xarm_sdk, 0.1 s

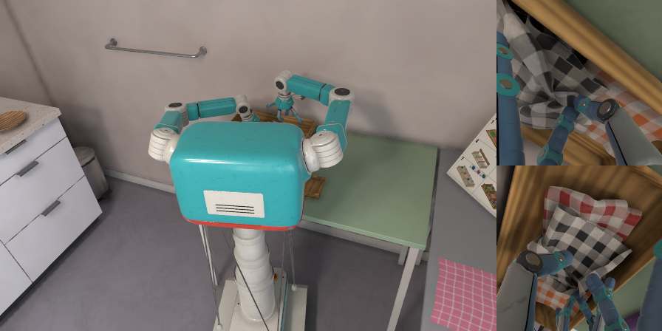R 577 -84 146, 23 6 -97, -86 49 -18, 22, tips 0 -18 123, 96 0 109, 0 18 123, -96 0 109. L 560 53 60, 33 -20 -92, -85 37 -38, 0, tips 0 2 123, 84 0 118, 0 -7 125, -77 0 121. Base. Camera -952 -270 1095, 76 19 -62, 18 -98 -9
right.set_servo_cartesian([577.3, -83.6, 146.4, -169.7, 9.3, -118.0])
right.set_gripper_position(150)
right.move_thumb(0.0, -17.7, 123.3)
right.move_index(96.1, 0.0, 108.7)
right.move_middle(0.0, 18.0, 123.4)
right.move_ring(-96.2, 0.0, 108.6)
left.set_servo_cartesian([560.0, 52.6, 60.4, -157.6, -2.6, -114.6])
left.set_gripper_position(0)
left.move_thumb(0.0, 1.6, 122.8)
left.move_index(84.0, 0.0, 118.2)
left.move_middle(0.0, -7.1, 124.7)
left.move_ring(-77.0, 0.0, 121.3)
base.move(0.0, 0.0, 0.0)

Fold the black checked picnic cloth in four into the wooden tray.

right.set_servo_cartesian([577.4, -83.6, 146.4, -169.7, 9.3, -118.0])
right.move_index(96.0, 0.0, 108.8)
right.move_middle(0.0, 17.9, 123.3)
right.move_ring(-96.1, 0.0, 108.8)
left.set_servo_cartesian([559.9, 52.5, 60.2, -157.7, -2.6, -114.6])
left.set_gripper_position(58)
left.move_thumb(0.0, 14.7, 122.7)
left.move_index(94.4, 0.0, 109.6)
left.move_middle(0.0, -13.7, 122.1)
left.move_ring(-93.1, 0.0, 111.7)
